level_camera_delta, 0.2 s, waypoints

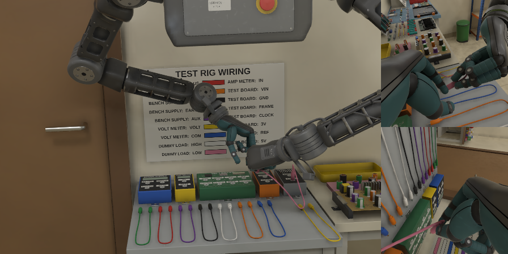R 170 466 1439, -3 51 86, -100 1 -4, 0, tips 15 37 125, 17 53 126, 7 44 67, -10 41 60. L 134 449 1477, 2 89 -46, -100 -1 -5, 7, tips 15 -31 124, 16 -63 125, 6 -44 74, -10 -40 66. Base. Camera 610, -1 23 97, 100 4 0

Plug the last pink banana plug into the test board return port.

R499500511493502500501t500507498i501493498m500500500r500500500 L466507490517500500500t500500500i500500500m500500500r500500500 B500500500
